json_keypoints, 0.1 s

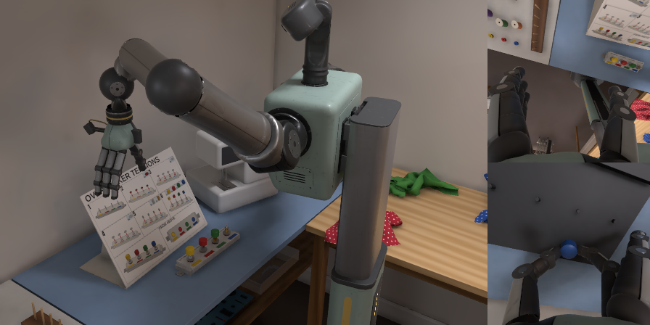R 361 -760 35, 0 0 -100, -13 99 0, 21, tips 0 -20 145, 23 94 136, 0 19 146, -23 93 137. L 410 338 429, 0 0 -100, 0 -100 0, 126, tips 0 76 145, 23 -74 147, 0 -74 147, -23 -74 147. Base. Camera -327 1329 1047, 36 -83 -43, -92 -40 2
{"right": {"points": [360.6, -760.4, 155.1, 363.6, -780.5, 35.1, 358.1, -739.6, 35.2], "thumb": [0.0, -20.4, 144.6], "index": [23.0, 94.2, 136.3], "middle": [0.0, 18.5, 146.0], "ring": [-23.0, 92.7, 137.3]}, "left": {"points": [410.3, 337.8, 548.6, 410.0, 264.9, 428.5, 410.0, 411.0, 428.7], "thumb": [0.0, 75.7, 144.9], "index": [23.0, -74.0, 146.6], "middle": [0.0, -74.0, 146.6], "ring": [-23.0, -74.0, 146.6]}, "base": [0.0, 0.0, 0.000]}

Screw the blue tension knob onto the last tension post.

{"right": {"points": [355.7, -756.5, 182.6, 357.8, -769.4, 62.5, 354.2, -742.9, 62.6], "thumb": [0.0, -11.6, 141.7], "index": [23.0, 89.0, 139.8], "middle": [0.0, 5.8, 142.0], "ring": [-23.0, 86.7, 141.4]}, "left": {"points": [410.3, 337.9, 548.6, 410.1, 265.0, 428.5, 410.0, 411.1, 428.6]}}
